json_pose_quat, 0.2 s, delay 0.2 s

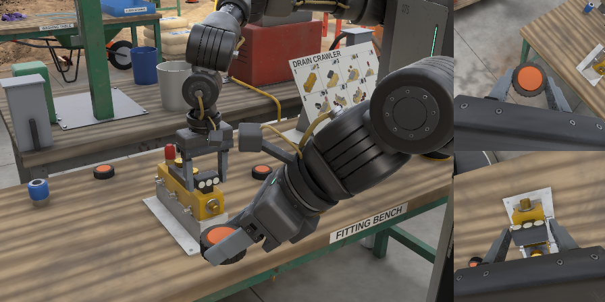R 545 6 965, 0 0 -100, 89 46 0, 68. L 520 410 1102, 64 -28 -71, -41 -91 0, 54. Base. Camera 541 888 1448, -4 -90 -42, -100 5 -1
{"right": {"position": [0.545, 0.006, 0.965], "rotation": [0.001, -0.520, -0.854, -0.002], "gripper": 0.068}, "left": {"position": [0.520, 0.410, 1.102], "rotation": [0.078, 0.904, -0.193, 0.373], "gripper": 0.054}, "base": [0.000, 0.000, 0.000]}

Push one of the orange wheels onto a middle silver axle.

{"right": {"position": [0.545, 0.005, 0.985], "rotation": [0.000, -0.520, -0.854, 0.002]}, "left": {"gripper": 0.045}}
